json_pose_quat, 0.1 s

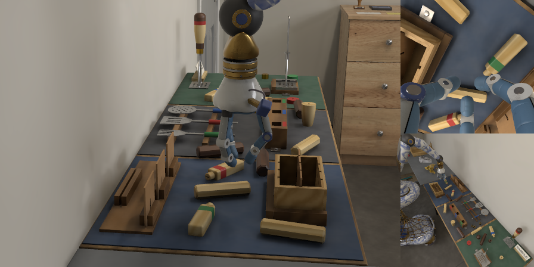R 517 71 116, 0 -1 -100, 100 1 0, 22, tips 0 -19 146, 16 10 146, -17 10 146. Base. Camera 455 1135 512, 12 -94 -32, -99 -12 0
{"arm": {"position": [0.517, 0.071, 0.116], "rotation": [0.003, 0.704, 0.710, -0.005], "gripper": 0.022, "thumb": [0.000, -0.019, 0.146], "index": [0.016, 0.010, 0.146], "middle": [-0.017, 0.010, 0.146]}, "base": [0.000, 0.000, 0.000]}

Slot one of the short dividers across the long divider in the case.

{"arm": {"position": [0.565, 0.092, 0.123], "rotation": [0.001, 0.707, 0.707, -0.002], "index": [0.017, 0.010, 0.146]}}
